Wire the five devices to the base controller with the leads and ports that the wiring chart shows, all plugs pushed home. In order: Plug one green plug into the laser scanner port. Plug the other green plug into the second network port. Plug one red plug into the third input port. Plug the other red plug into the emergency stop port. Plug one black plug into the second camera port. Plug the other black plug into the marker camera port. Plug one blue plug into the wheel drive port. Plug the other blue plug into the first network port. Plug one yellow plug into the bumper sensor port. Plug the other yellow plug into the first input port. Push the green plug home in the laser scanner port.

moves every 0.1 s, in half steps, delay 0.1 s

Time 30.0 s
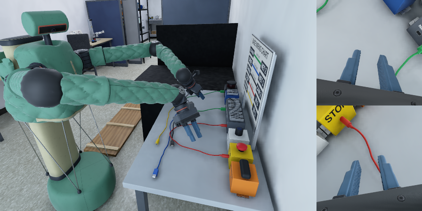C527 R533632418535578448417500445030e413548380 L559632527554577533553499415030e486571629

R460496531500536500500 L478496615502458501500
R460496531499536502500 L479500609502460501500
R460496531501534503500e533504532 L481504606500460500500
R456502535502534501500 L481510601500460500500
R451506539500536500500 L478512598502460501500e486488533
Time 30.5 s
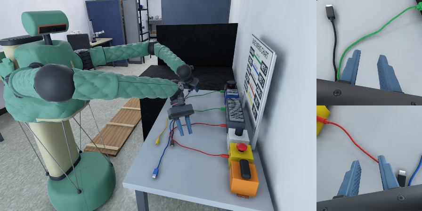C527 R523632426517578440404500473030e419547385 L555633556539578550580499439030e481573645

R446514544499536502500 L478514595501460503500e487456523
R445516545500532500500 L481508585500462500500e488452518
R453518536502524501500 L485506569500470500500e492470511
R468510526502518501500 L487502548500478500500e495480504
R484504512 L492500523e502500496
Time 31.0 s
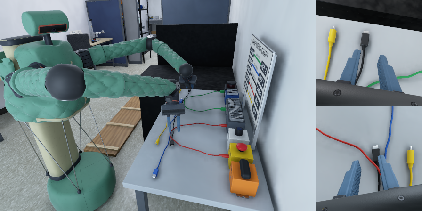C527 R510636437500578438400500501030e423550389 L550636578521578559595500467030e477563653

L495498509502496501500e506508489
R496498498
R496498498 L497496496500500500500
hold
hold
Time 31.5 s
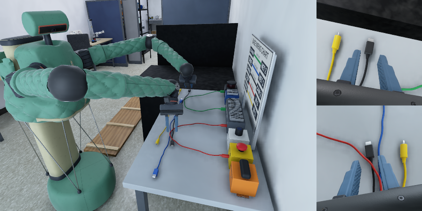C527 R509636438498578438400500503030e423551389 L550637580519578560596500471030e476563653

hold
R497498496 L497496496
hold
L497496496
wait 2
R496500482500502500500 L497498501
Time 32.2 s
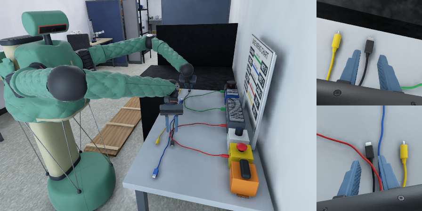C527 R509637438498578438400500503030e423551389 L550637579519578560596500471030e477563653

R497504464 L499502502
R495512443500502500500 L500506504
R494518428500504500500 L501510510
R494522435 L502514513
R496526452e498520492 L503518515
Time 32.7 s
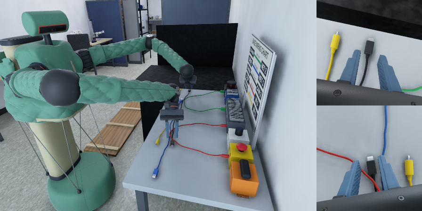C527 R508640425496578438400500506030e418554382 L550639581518578560596500471030e476564654

R496530477 L505518516500502500500
R496528498 L505518516
R499518515 L501516514
R499508522 L501514514
R501500528 L500510512
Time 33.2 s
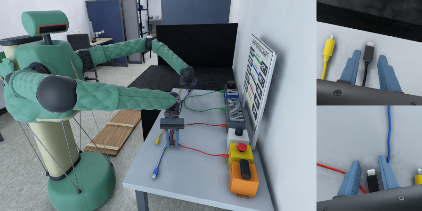C527 R508647423496578438400500506030e419556383 L552645585519578560595500470030e475567656

R501500528 L501508507
R500498525 L500504504
R498498520 L500502504
hold
L497498501
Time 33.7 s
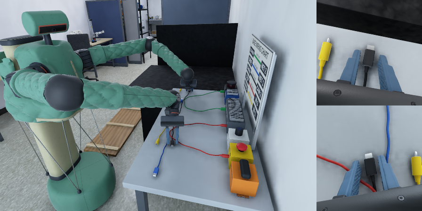C527 R509647429496578438400500506030e422557385 L552647587519578560595500470030e475568657

R496498498500502500470 L498496499500500500470
hold
hold
hold
hold
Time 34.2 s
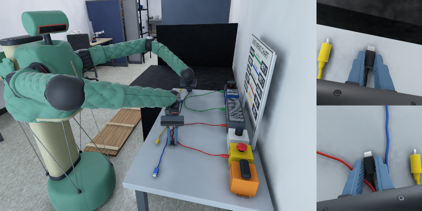C527 R509647429496578438400500507016e422557386 L552647587519578560595500470016e475568657

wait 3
R501490498500498500500 L497488496500502500500
R505482498500494500500 L500478491500506500500
R515468497501488498500 L506464473500516500500
R527458497501480498500 L507456454500524500500
R539460496500472500500e507482513 L513460432501532498500e520482456
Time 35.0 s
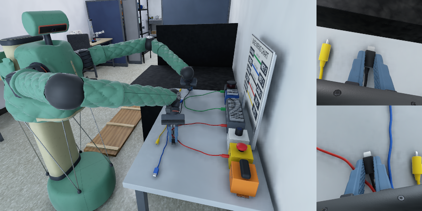C527 R511643429500578438400500500016e421554385 L554642584523578558592500462016e476565655

R543472496500466500500e508488514 L517474416501536498500e525486445
R548484496498464499500e509498509 L521488404500540500500e527494438
R548492496501464498500e510506508 L520494401500540500500e528502436
R547496498501466498500 L519494399498538499500e527502435
R547494498501464498500 L517494398498538499500
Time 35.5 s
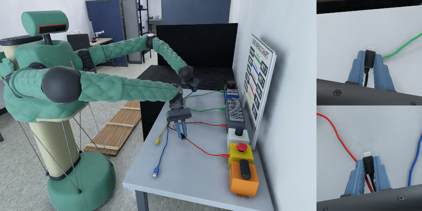C527 R524638429518578441405499470016e421550386 L559638561541578547575501434016e481561643

R547494498500464500500 L517494398500540500500
R544494499500466500500 L518496400500540500500
R546494500501464498500 L518496396498540499500
R544496499501464498500 L519494399498538499500e520508435
R544496499501464498500 L516494399498538499500e518506434
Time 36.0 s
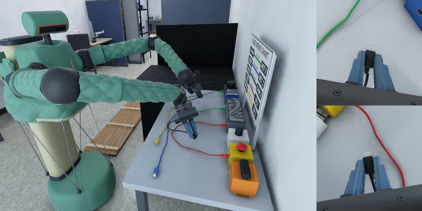C527 R537638428536578450419499441016e420551385 L564638533555578530547501412016e485561628

R543494501501466498500 L516492399498538499500e517508432
R545494502501466498500e509516505 L516494397498540499500
R545494502500464500500e509514505 L516492399498540499500
R545494502500464500500e512518507 L516494399498540499500
R542496503501466498500e510526503 L515496401498538499500
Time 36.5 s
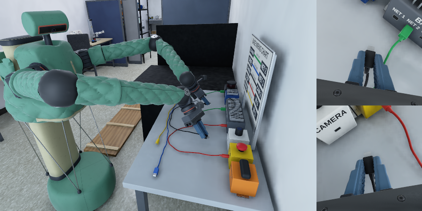C527 R549637428550579464442499418016e419553384 L569637506562578508513500401016e488561614

R542500503501466498500e511530504 L517498407500538500500
R541506500501464498500e515532506 L519504415500538500500
R537514500500470500500e516534509 L523512437498534499500
R532518499498476499500e520534513 L527518463498530499500
R522512501500486500500e519526515 L522514485498518499500
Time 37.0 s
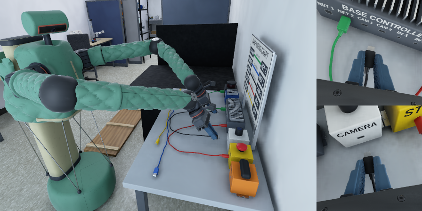C527 R560640428559579480469500405016e420557384 L575640484561578488480501402016e490565604

R512504500501492498500 L515506497498508499500
hold
hold
R498496504
hold
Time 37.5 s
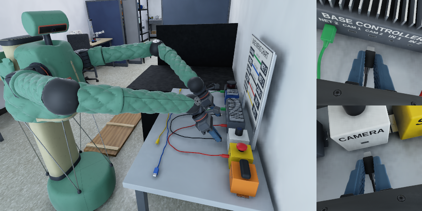C527 R563641427560578484474500403016e420558383 L578641483561578484474500404016e490566603

hold
L499498502
R498496504 L498498504
L499498506
hold
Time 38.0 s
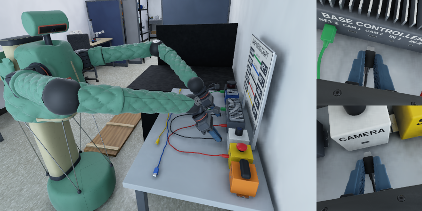C527 R563642428560578484474500404016e420558384 L578642483561578484474500403016e490567603

R498496504
hold
hold
R510494499 L511496497
R521494495 L520494493
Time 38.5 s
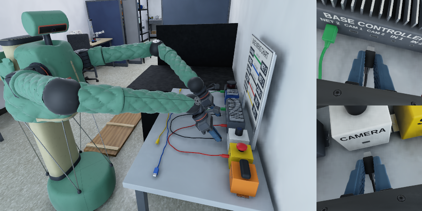C527 R564641428560578484474500404016e421559384 L579642483561578484474500404016e490567603

R523496495 L522496494
R516498495 L518496496
R514494496 L513496498
R513494498 L511496497
R517494498 L517496498
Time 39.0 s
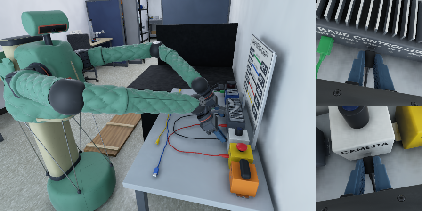C527 R568642426560579484474500404016e423560387 L583642481560578484474500403016e491568599

R520494497 L521496495
R520496497 L518496496
R512496500499500497500
R504496502 L503496499
R496496503 L495496502
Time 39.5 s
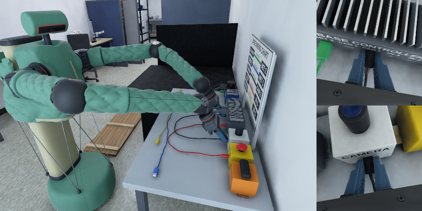C527 R570641426559579484473500404016e425561388 L585642481559579484474501403016e491569598

R494496503 L494496503
hold
hold
R495494504500500500510 L496496503499500502510
R496494503499500502509 L496496503499500502509
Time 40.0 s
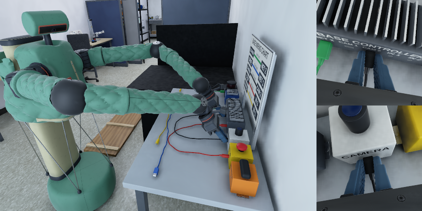C527 R570642426560578483473500404016e424560387 L585642481560578483473500404016e491569599

L495496504500500500500
L496496503
R496496503 L496494503
R491488504 L489486503
R481476506e504498505 L480474507
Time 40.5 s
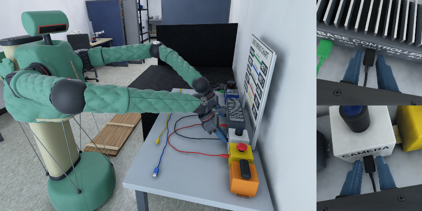C527 R569641426559579483473500404025e423560387 L583641481560578483473500404025e491568600

R467460507501504498500e493484496 L468460512500496500500
R455452507501508498500 L459452521500492500500
R450460495500516500500 L459462530500482500500
R450478484499526502505 L464480537500472500505
R450492479499532502500 L468494537500466500500e499496493
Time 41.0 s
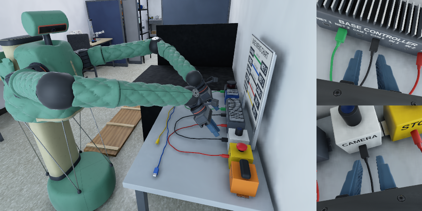C527 R558632425557578477462500407025e417553382 L574632487562578491486500401025e490562606

R448496474500536500500 L469498540501464503500e501496487
R446496473500536500500 L466498541501464503500e500500491
R445496475499538502500 L464494544500462500500e501500489
R446494477499538502500 L464494544500462500500e502504488
R446496477500536500500 L465496543500462500500
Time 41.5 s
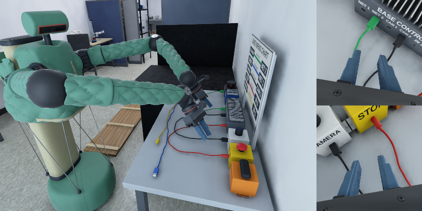C527 R544632418546579459434500425030e413550379 L566632498561578511519499402030e489558608

R445496475500536500500e504502502 L465498543502462501500
R445496475499538502500e506500506 L465498543502462501500
R445494475499538502500e508500507 L463496543500462500500
R446498477499536502500 L463498543500464500500
R445496479500536500500 L463496542499464502500
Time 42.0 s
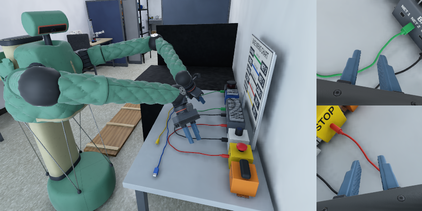C527 R530632411530579446413500451030e410547377 L556632509554578531551499414030e489557609

R445496479500536500500 L463498539499464502500
R445494476499536502500 L463496539502462501500
R445494476499538502500 L462496541502462501500
R444496478497538501500 L462498541500462500500e502510496
R441498479499536502500 L462500545500462500500e499494497
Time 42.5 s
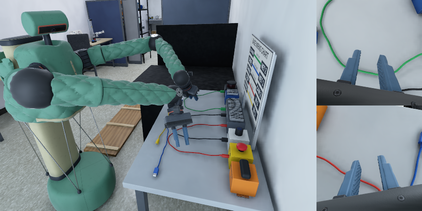C527 R515632405511578439401500483030e407548374 L547632519540579547577499436030e488558611

R436502476500536500500 L456502547502462501500e497484496
R430508473500538500500 L450506550499462502500e496476500
R427514471500536500500 L444512556499464502500e494474506
R427516471500534500500 L445516559500466500500
R441512479499526502500 L456516547500474500500
